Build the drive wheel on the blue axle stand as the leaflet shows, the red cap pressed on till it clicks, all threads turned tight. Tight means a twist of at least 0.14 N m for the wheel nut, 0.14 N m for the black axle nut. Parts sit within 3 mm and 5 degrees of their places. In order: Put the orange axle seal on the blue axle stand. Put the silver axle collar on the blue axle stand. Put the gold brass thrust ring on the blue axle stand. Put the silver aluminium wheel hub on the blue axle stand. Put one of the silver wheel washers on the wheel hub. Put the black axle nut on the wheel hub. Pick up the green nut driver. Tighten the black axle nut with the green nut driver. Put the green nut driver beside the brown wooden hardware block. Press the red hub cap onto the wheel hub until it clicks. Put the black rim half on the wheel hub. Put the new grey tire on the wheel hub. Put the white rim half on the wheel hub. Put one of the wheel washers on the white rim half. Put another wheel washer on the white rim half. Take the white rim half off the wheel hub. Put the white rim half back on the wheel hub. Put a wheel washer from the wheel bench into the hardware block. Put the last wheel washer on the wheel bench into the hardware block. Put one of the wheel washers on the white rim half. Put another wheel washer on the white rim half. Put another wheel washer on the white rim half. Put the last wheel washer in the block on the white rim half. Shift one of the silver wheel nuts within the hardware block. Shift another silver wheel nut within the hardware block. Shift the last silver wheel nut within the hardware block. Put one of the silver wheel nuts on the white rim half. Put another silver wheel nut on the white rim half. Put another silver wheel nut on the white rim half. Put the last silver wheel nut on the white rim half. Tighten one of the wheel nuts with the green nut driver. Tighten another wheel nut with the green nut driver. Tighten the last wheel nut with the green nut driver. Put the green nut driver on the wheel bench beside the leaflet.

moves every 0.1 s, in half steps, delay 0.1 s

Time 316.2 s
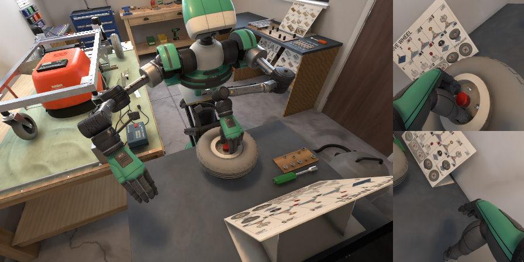C543 R449621325500600500574500433095t515492624i521602626m504602625r488603622l473600604e404600415 L521643375501600494464506593047t516500626i516421629m506456574r490459566l479461559e587606441

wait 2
Lt502539482
hold
Lt500519494i499467492
L501502503t499504498i499484496
L500502504t499498498i499490497e500494500
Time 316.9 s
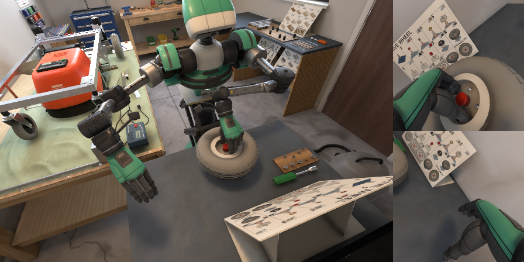C543 R449621325500600500574500433095t515492624i521602626m504602625r488603622l473600604e404600415 L521643375501600494464506593046t516500626i516420629m506456574r490459566l479461559e587606441

L501502503t500498498i499493497
L501502503t500496498i499500498
L501502503t499493499
L500502504t499491500i499504500
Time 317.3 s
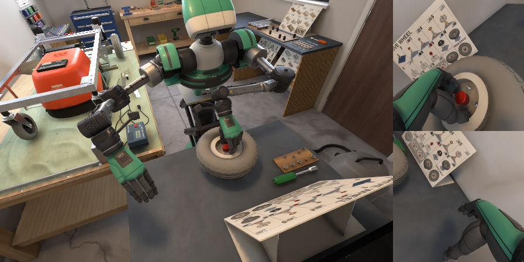C543 R449621325500600500574500433095t515492624i521602626m504602625r488603622l473600604e404600415 L521643376501600494464506593040t516492625i516418626m506456574r490459566l479461559e587605441

L500500504t500495500
L498498504t500496500
Lt501493499i501509499
Lt501481497i502520496m500500497r500500497l501499498
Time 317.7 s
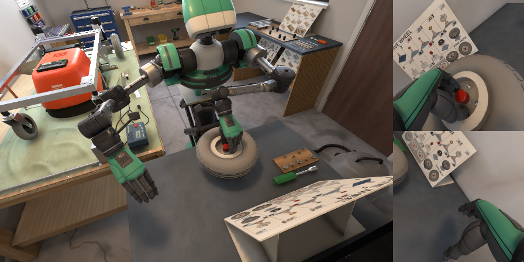C543 R449621325500600500574500433095t515492624i521602626m504602625r488603622l473600604e404600415 L521643377502600494464506593031t515485624i515422626m506456574r490459566l479461559e587605441

Lt500497500i500503500m501500500r500501500l501500500
L499496502t499506501i499492501m500500501l500500501
L500482500t499510501i499487501
L500468500t500506500i500494500
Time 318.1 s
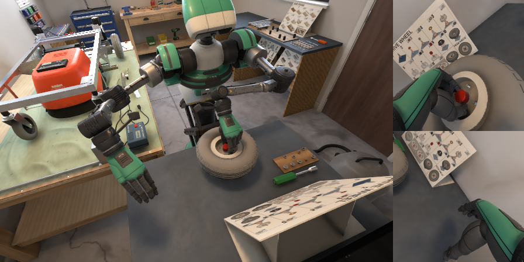C543 R449621325500600500574500433095t515492624i521602626m504602625r488603622l473600604e404600415 L521643377502600494464506593021t515479624i515428625m507457573r490460566l479461559e587605441

L499456502t500502500
L501450503i500501500
L500448500
L500456500
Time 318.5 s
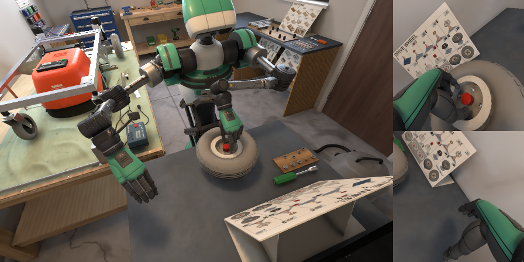C543 R449621325500600500574500433095t515492624i521602626m504602625r488603622l473600604e404600415 L521635377502600494464506593030t515484624i515422625m506457574r490460566l479461560e587602440

L500474500
hold
hold
L522498499500504500500t500496500i500503500e524494511
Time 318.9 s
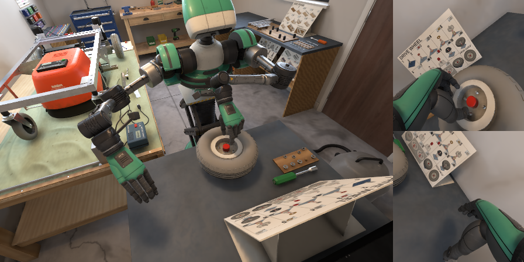C543 R449621325500600500574500433095t515492624i521602626m504602625r488603622l473600604e404600415 L521629377502600494464506593030t515484624i515423625m506457574r490460566l479461560e586599440

L545498496499512502500t500491500i500509500
L575498489498520505500t500496500i500503500
L593496487497526507500t501486497i501514497m500500498r500499498l500500498
L609498487499530508500t500497500i500503500m500500501r500499500l501500500
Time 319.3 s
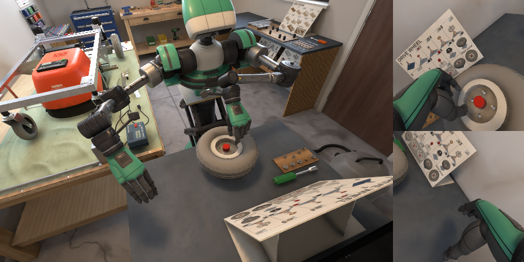C543 R449621325500600500574500433095t515492624i521602626m504602625r488603622l473600604e404600415 L529628375500600493471506596021t515478624i515428625m506457574r490460566l479461560e595600444

L611498486498530510500t500498501i500502501m500500501e578508576
L611502486498530510500t500500501i500500501l500500501
L609506485499532508500t501484495i502517495m500500498r500500498l500500498
L605524485500534509500t500496499i500504499m500499500r499500500l500500499
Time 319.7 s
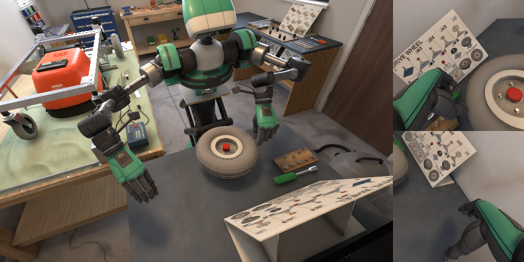C543 R449621325500600500574500433095t515492624i521602626m504602625r488603622l473600604e404600415 L551628371492599494492506600014t515474625i516432626m506457574r490459566l479461560e611602458

L599542485500534509500t500504501i499496501m500500501r500500501l500500501
L589562487500532509500l500500501
L577576488500532509500t500505501
L565582492501530507500
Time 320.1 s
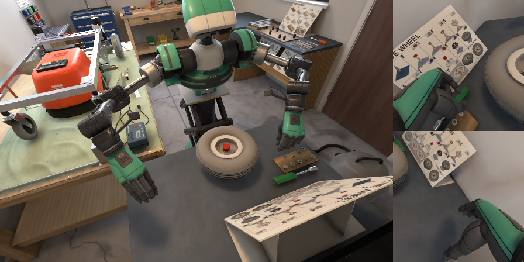C543 R449621325500600500574500433095t515492624i521602626m504602625r488603622l473600604e404600415 L571637368484599498516505599011t515471624i515435625m506457575r490460566l479461560e618606468

L553582493502526505500
L535570496501516503500
L516552498499508502500
L504528500
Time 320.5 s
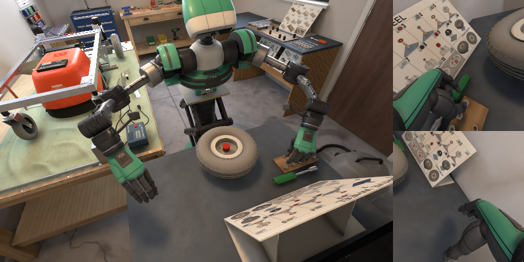C543 R449621325500600500574500433095t515492624i521602626m504602625r488603622l473600604e404600415 L582653366479598503533504594012t515473624i515434625m506457575r490459566l479461560e616613468

hold
hold
hold
L499516497501500498500e500498496
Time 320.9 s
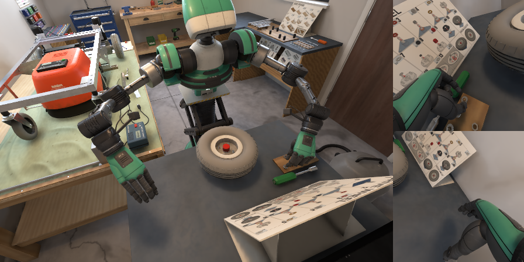C543 R449621325500600500574500433095t515492624i521602626m504602625r488603622l473600604e404600415 L582656365479598503534505594012t515473624i515434625m506457575r490459566l479461560e616615469

L500530496
L499534497
L500528500
L500516500
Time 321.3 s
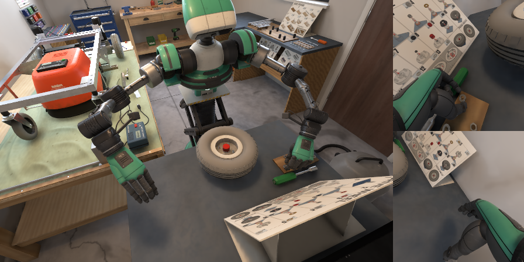C543 R449621325500600500574500433095t515492624i521602626m504602625r488603622l473600604e404600415 L582662365480598503534504594012t515473624i515434625m506457575r490459566l479461560e615616468

L500504500
hold
hold
L500500500
L498500499
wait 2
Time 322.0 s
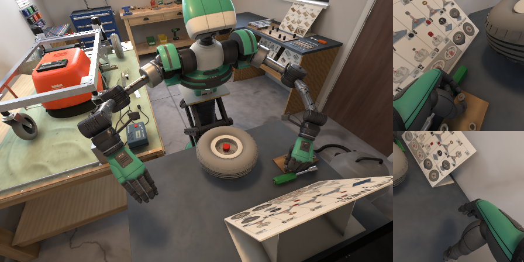C543 R449621325500600500574500433095t515492624i521602626m504602625r488603622l473600604e404600415 L582663365480598503534504594012t515473624i515434625m506457575r490459566l479461560e615616468

hold
Lt500495500i500504500
hold
Li500504500
Lt500496500i501505500
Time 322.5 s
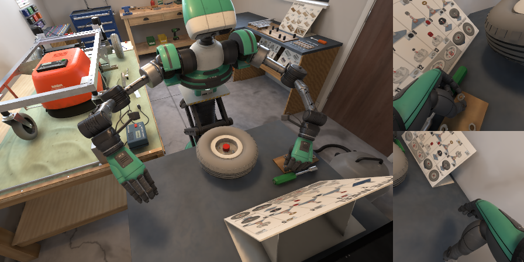C543 R449621325500600500574500433095t515492624i521602626m504602625r488603622l473600604e404600415 L582663365480598503534504594007t515469624i515437625m506457575r490459566l479461560e615616468

Lt500500499i500501500m500500499r500500499
Ll500500499
Lm500500498
Lt500498500i500501499r500500499
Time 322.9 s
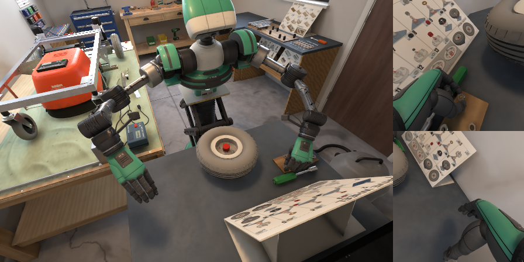C543 R449621325500600500574500433095t515492624i521602626m504602625r488603622l473600604e404600415 L582663365480598503534504594007t515469624i515438626m506457574r490459565l479461559e615616468

hold
hold
Li500501500
hold
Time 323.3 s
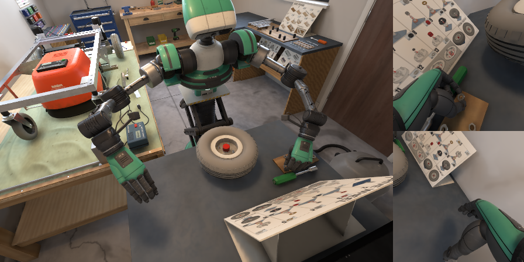C543 R449621325500600500574500433095t515492624i521602626m504602625r488603622l473600604e404600415 L582663365480598503534504594007t515469624i516438625m506457573r490460565l478461559e615616468

hold
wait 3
L500496500
L500492500
L500490500
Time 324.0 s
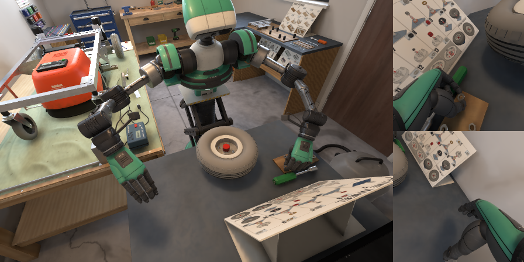C543 R449621325500600500574500433095t515492624i521602626m504602625r488603622l473600604e404600415 L582663365480598503534504594006t515469624i515438625m506457573r490460565l478461559e615616468

L499486502
L497470501
L493450501t501499500
L481432505502502501500
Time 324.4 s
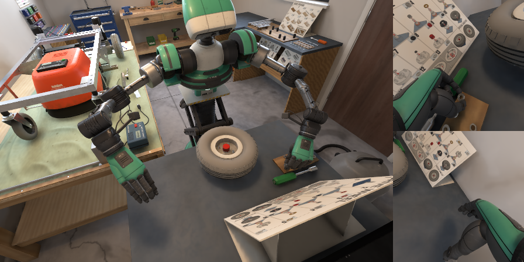C543 R449621325500600500574500433095t515492624i521602626m504602625r488603622l473600604e404600415 L582660365480598503534504594006t515469624i515438625m506457573r490460565l478461559e615615468

L464422506
L444416508500504500500
L427418512e501468487
L415426515500504500500e498468484
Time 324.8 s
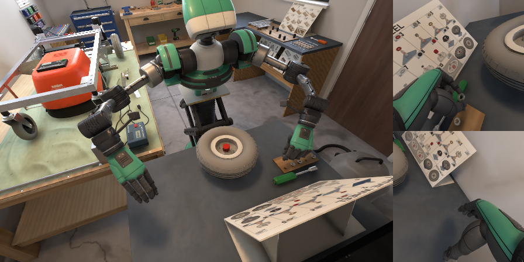C543 R449621325500600500574500433095t515492624i521602626m504602625r488603622l473600604e404600415 L575645366480598504535504594007t516469624i515438625m506457573r490460565l478461559e616610467

L408436516500506500500
L398456518
L393472518499504502500t500499500
L396488517501504503500
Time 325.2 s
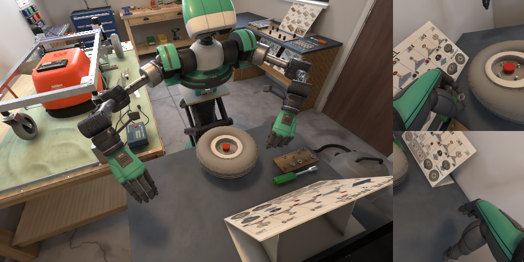C543 R449621325500600500574500433095t515492624i521602626m504602625r488603622l473600604e404600415 L556632370480598504538504592007t516469624i515438625m506457573r490460565l478461559e614605462

L408498516502504501500
L436514511500504500500
L464524506
L486520502
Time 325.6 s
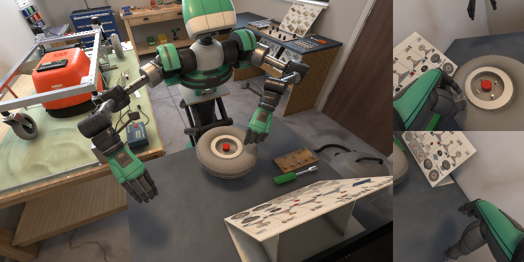C543 R449621325500600500574500433095t515492624i521602626m504602625r488603622l473600604e404600415 L538631374480598505540504591007t516469624i515438625m506457573r490460565l478461559e610606457

hold
hold
hold
L479500504
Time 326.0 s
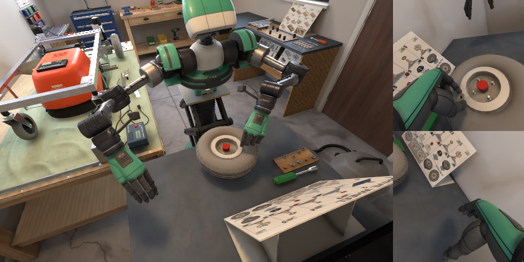C543 R449621325500600500574500433095t515492624i521602626m504602625r488603622l473600604e404600415 L536634374480598505541504591007t516469624i515438625m506457573r490460565l478461559e609607457

L454502510
L426504515500502500500e478496475
L411506518
L414516517
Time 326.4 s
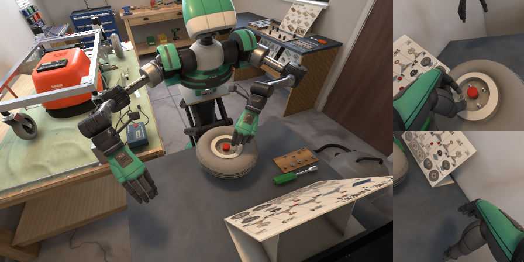C543 R449621325500600500574500433095t515492624i521602626m504602625r488603622l473600604e404600415 L525635377480598505541504591007t516469624i515438625m506457573r490460565l478461559e606607454

L430528515
L461534509
L483532503
L497522501
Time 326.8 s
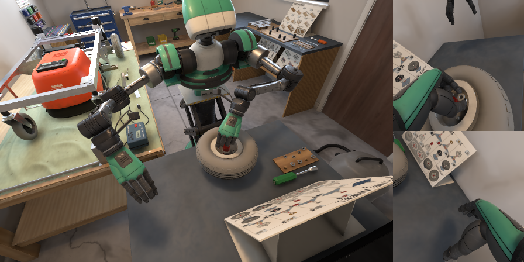C543 R449621325500600500574500433095t515492624i521602626m504602625r488603622l473600604e404600415 L513640380480598505541504591007t516469624i515438625m506457573r490460565l478461559e600609450

hold
hold
hold
L500502500t499498500
L503504499
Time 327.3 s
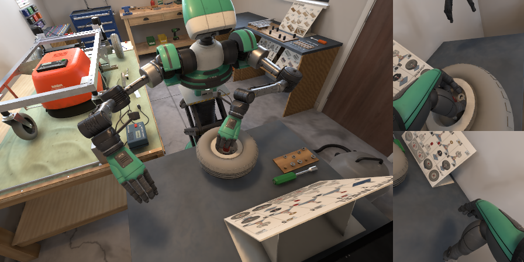C543 R449621325500600500574500433095t515492624i521602626m504602625r488603622l473600604e404600415 L513642380480598505541504591007t516469624i515438625m506457573r490460565l478461559e600611450

L501504498
L501504498
L500504500t501499499
L502502501
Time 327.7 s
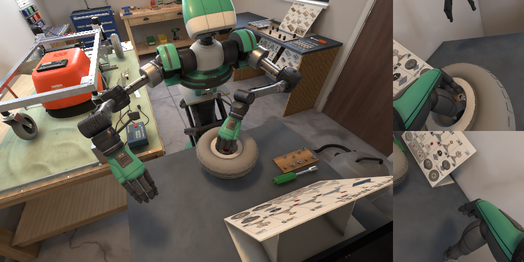C543 R449621325500600500574500433095t515492624i521602626m504602625r488603622l473600604e404600415 L513643380480598505541504591006t515469625i515438625m506457573r490460565l478461559e600611450

hold
L501500503
L499500502t500498500
L497500501
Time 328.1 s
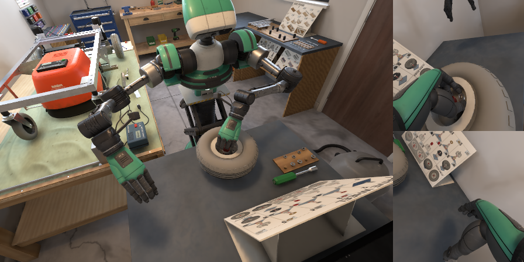C543 R449621325500600500574500433095t515492624i521602626m504602625r488603622l473600604e404600415 L513644380480598505541504591007t515469624i515438625m506457573r490460565l478461559e600611450

L496500498
L499502497t500499500
L503502497
hold
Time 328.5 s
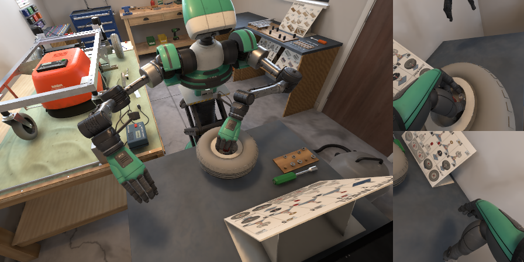C543 R449621325500600500574500433095t515492624i521602626m504602625r488603622l473600604e404600415 L513644380480598505541504591007t515469625i516439625m506457573r490460565l478461559e600612450

L502500501
L500500504
L499500502
hold
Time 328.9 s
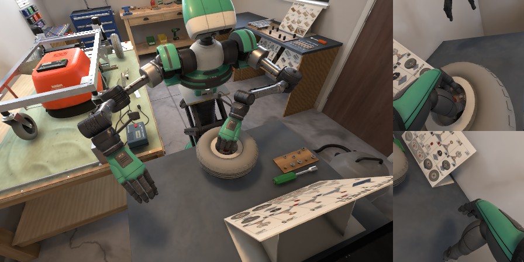C543 R449621325500600500574500433095t515492624i521602626m504602625r488603622l473600604e404600415 L513644380480598505541504591007t515469625i516438625m506457573r490460565l478461559e600612451

hold
hold
L500496500
L500492500
